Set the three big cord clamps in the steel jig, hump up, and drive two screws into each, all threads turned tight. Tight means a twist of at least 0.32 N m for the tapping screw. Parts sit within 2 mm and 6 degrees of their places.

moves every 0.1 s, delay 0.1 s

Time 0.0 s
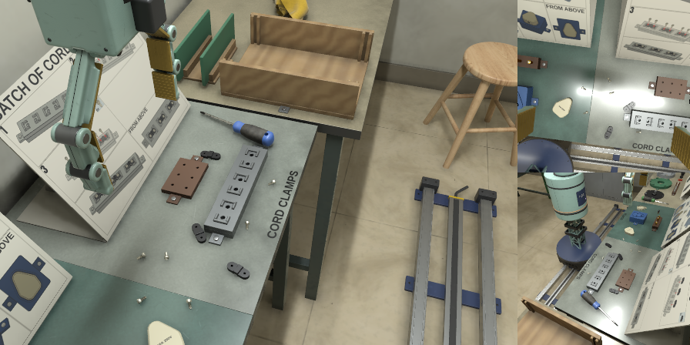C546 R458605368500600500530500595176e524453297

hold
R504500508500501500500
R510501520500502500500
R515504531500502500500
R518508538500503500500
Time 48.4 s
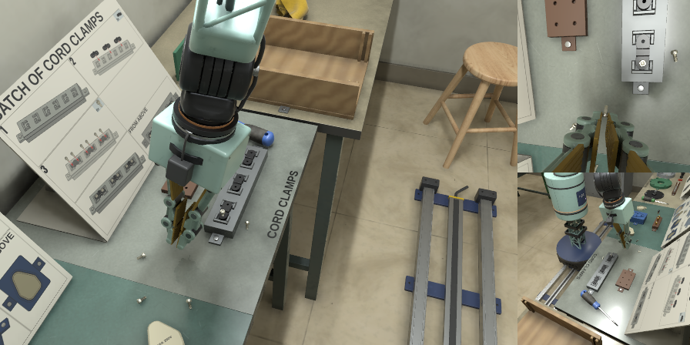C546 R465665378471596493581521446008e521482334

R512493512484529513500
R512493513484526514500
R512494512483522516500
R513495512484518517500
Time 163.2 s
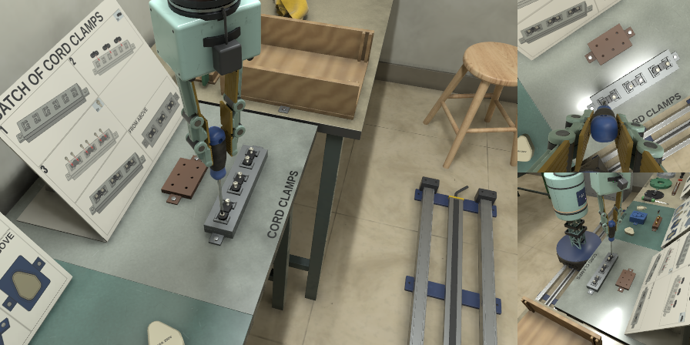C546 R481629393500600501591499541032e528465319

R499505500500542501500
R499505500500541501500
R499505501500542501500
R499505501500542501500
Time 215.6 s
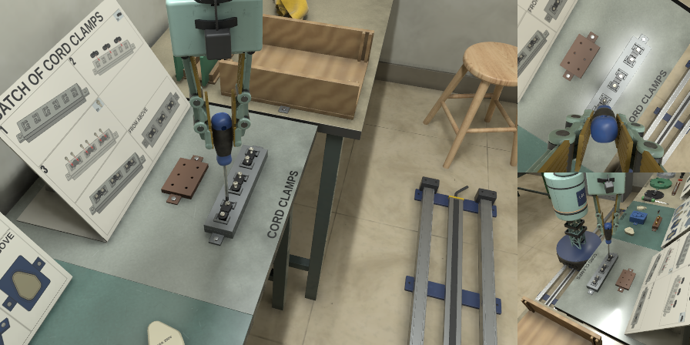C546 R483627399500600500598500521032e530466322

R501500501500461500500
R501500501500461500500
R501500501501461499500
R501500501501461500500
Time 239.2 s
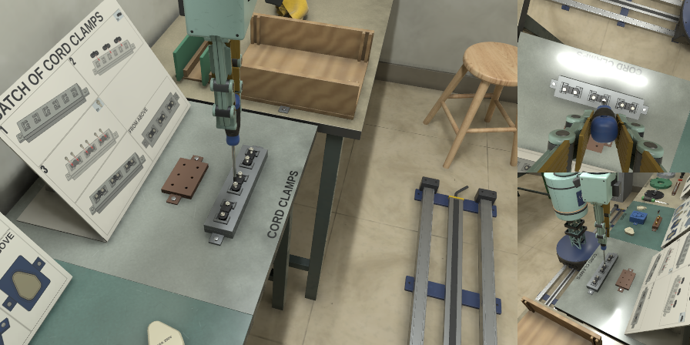C546 R485626411500600500499500400032e531471328

R500500498500460500500
R500500499500460500500
R501499499500460499500
R501499499500460499500
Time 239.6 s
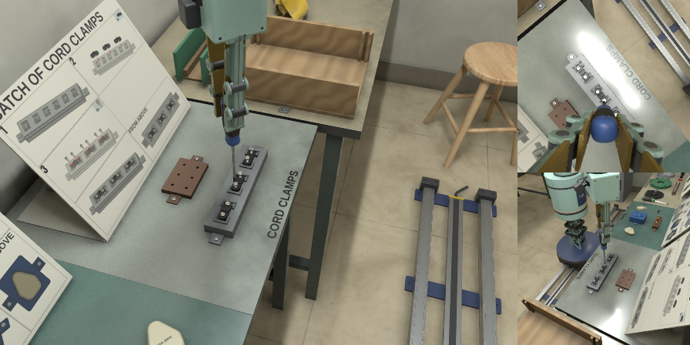C546 R485626411500600500558500418032e531470328

R501499499500461500500
R501500499500461500500
R502500499500460500500
R502500499500460500500
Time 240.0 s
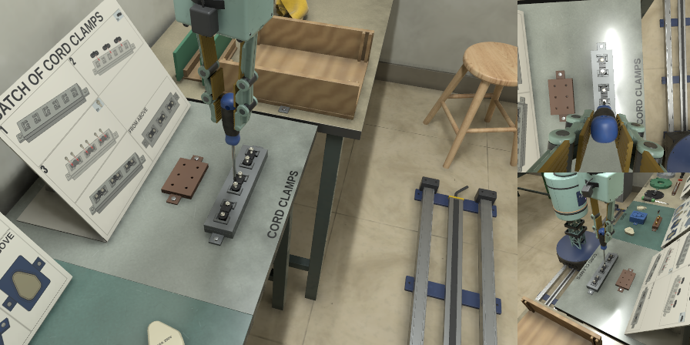C546 R486626410500600500594500467032e531470328

R502499500500460500500
R501500500500461499500
R502500500500461499500
R502500500500461500500
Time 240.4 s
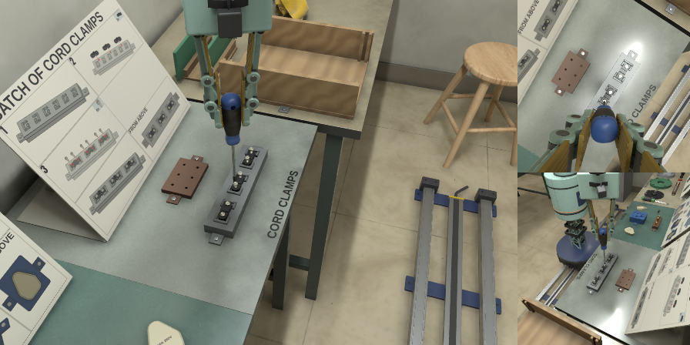C546 R486626410500600501596500527032e532470328

R502499501500461500500
R501500501500461500500
R501500501500461500500
R501500501500461500500
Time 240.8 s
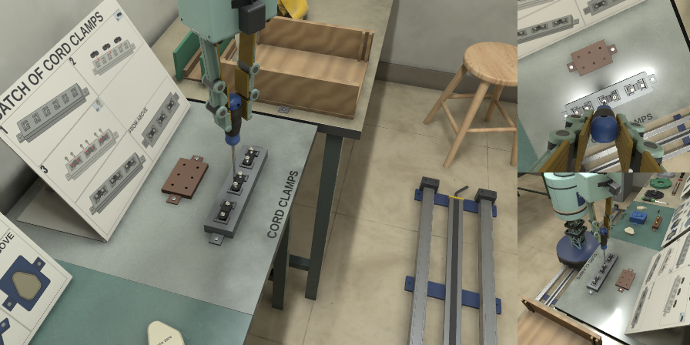C546 R487626410500600500564500577032e532470328

R501500501500461500500
R501500502500461499500
R501499502500461499500
R500500502500461500500
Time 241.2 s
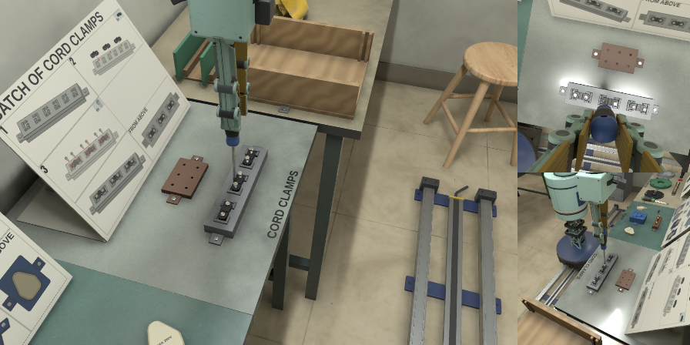C546 R487626411500600500509500600032e532470328

R500501502500461500500
R499501502500462500500
R499501502500462500500
R499502501500461500500
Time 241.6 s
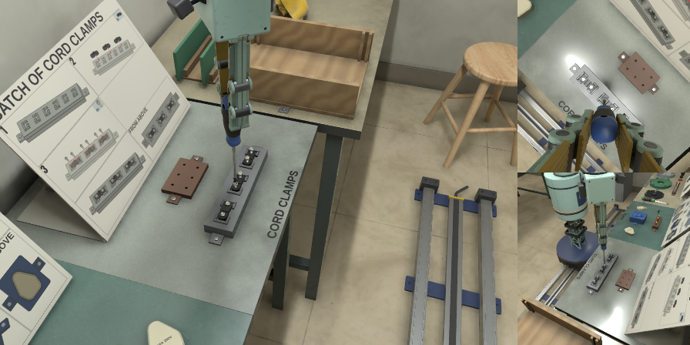C546 R487626412500600500451500587032e532471329

R499502501500461501500
R500503501500471500500
R500506500500490500500
R500507499500511500500
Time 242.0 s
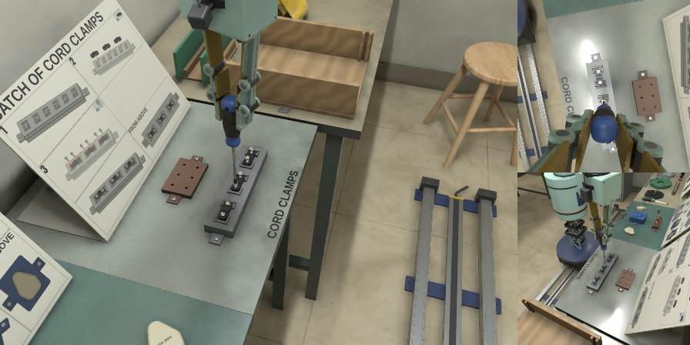C546 R487627412500600500416500555032e532472330

R501504499501528500500
R501505499500537500500
R501505499500540500500
R501505498500542501500
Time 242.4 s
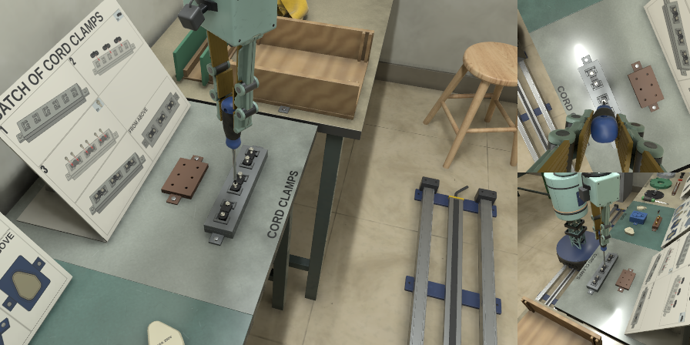C546 R487628412500600500439500580032e532471330

R501505498500542501500
R500505498500541500500
R499505499500541500500
R499505498500542500500
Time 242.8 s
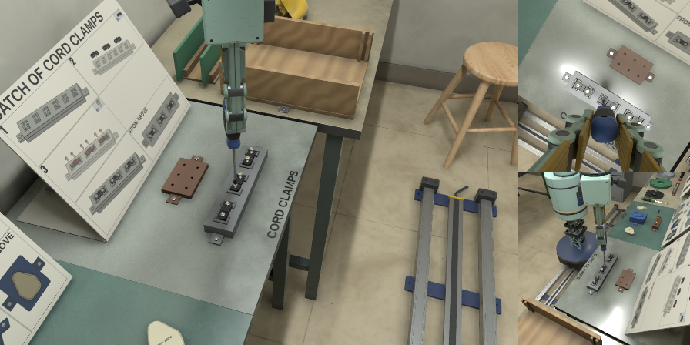C546 R487628411500600500496500600032e532471329

R500505499500541501500
R499505498500541500500
R499505498500542500500
R499505499500541500500
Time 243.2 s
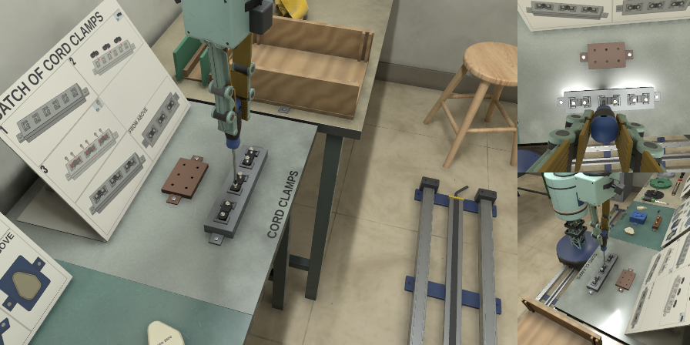C546 R487628411500600501554499584032e532471329

R499505499500541501500
R499505499500542501500
R498505499500542500500
R498505500500541500500
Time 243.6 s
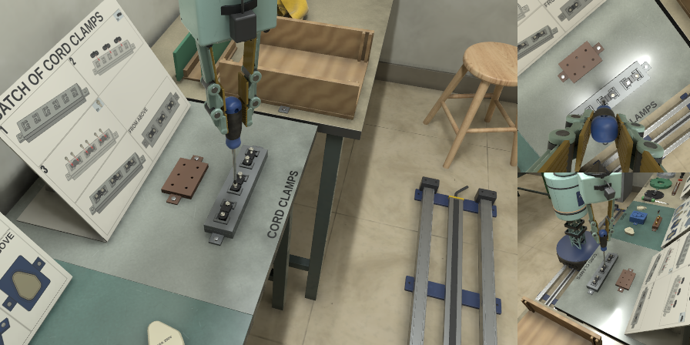C546 R487628410500600501595499530032e531471328

R498505500500541501500
R499505500500541501500
R498505500500541501500
R498505500500541501500
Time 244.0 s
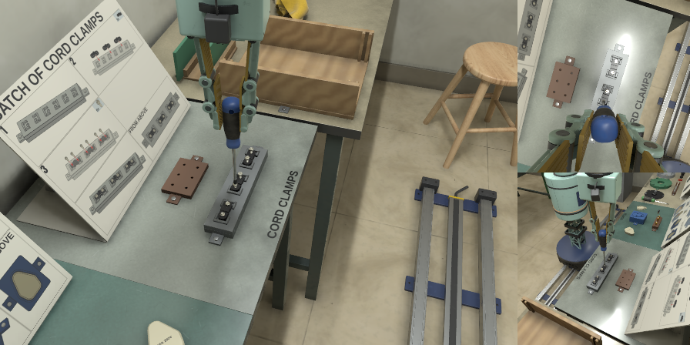C546 R486628410501600500596500470032e531471329

R498505501500541501500
R498505501500542501500
R498505501500542501500
R499505501501541501500
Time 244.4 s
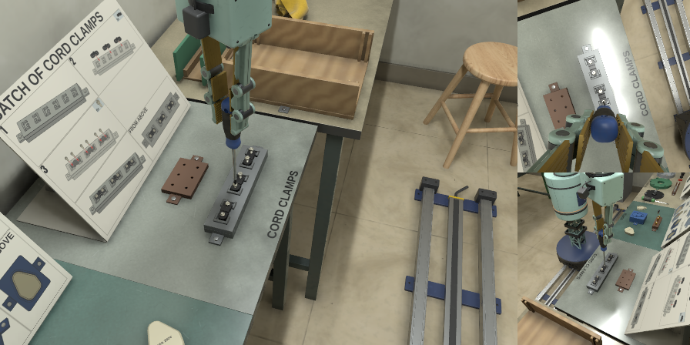C546 R485628411501600500561499421032e530472329

R499505501501541501500
R499505502500541501500
R500505502501541501500
R500505502501541501500
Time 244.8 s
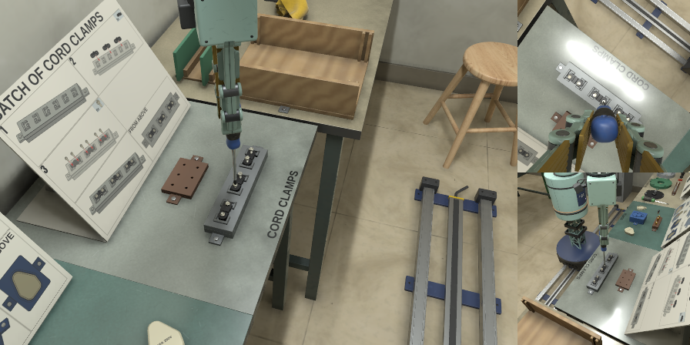C546 R485628411501600500513500401032e530472330

R500505501501542501500
R500505502501542501500
R501505501501541500500
R501505501501531500500
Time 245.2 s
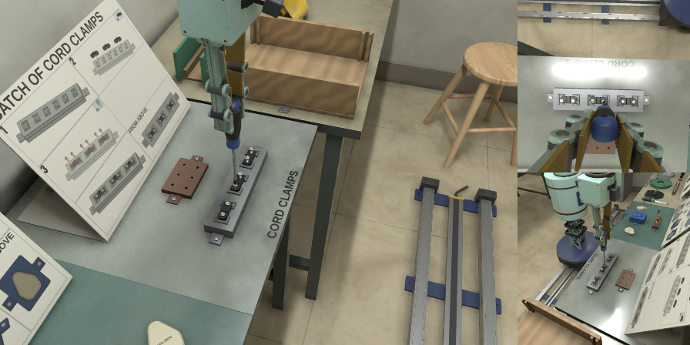C546 R485628412500600500447500415032e531472330

R500505500500514500500
R500505500500504500500
hold
hold
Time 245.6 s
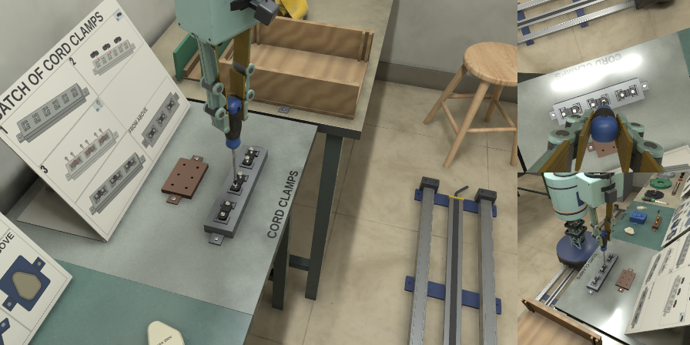C546 R485628412500600500432500427032e531472330

R500501499500498500500
R500495499500492500500
R499493499500481500500
R499495499500468500500
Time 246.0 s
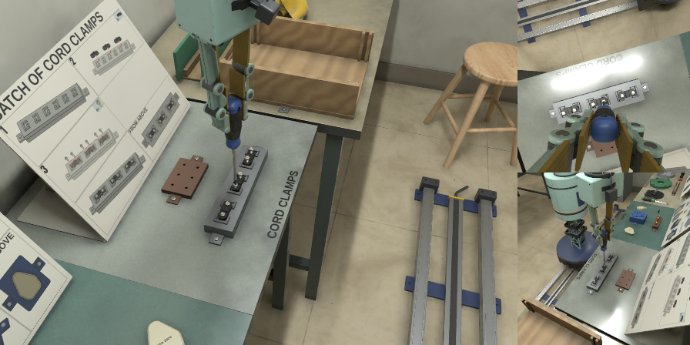C546 R485627412500600500439500421032e531471329

R499500499500461500500
R500500498500460500500
R500499498500460500500
R500499498500460500500
